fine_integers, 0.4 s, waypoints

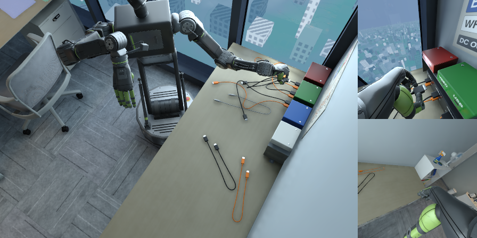R 501 -49 525, 0 0 -100, 100 0 0, 96, tips 15 -12 123, 21 106 124, 4 106 125, -13 107 122, -28 104 102. L 309 723 159, 29 39 -87, 79 -62 -2, 7, tips 19 -31 107, 18 -61 109, 7 -45 62, -10 -42 56, -22 -42 51. Base. Camera 1150 161 1526, -45 -3 -89, 10 99 -8
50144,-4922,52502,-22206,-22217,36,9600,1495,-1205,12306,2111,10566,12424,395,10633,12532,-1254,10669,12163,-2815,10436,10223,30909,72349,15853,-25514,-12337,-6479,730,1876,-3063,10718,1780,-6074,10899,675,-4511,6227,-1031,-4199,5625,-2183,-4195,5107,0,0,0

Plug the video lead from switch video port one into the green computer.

50205,-4918,52457,-22203,-22216,11,9600,1492,-1200,12307,2112,10562,12425,393,10631,12533,-1256,10666,12164,-2816,10434,10224,32978,74957,14853,-26146,-12010,-6432,0,1972,-4902,9730,2242,-4108,9648,677,-4462,6260,-1031,-4299,5525,-2128,-4144,5124,-13,-15,3
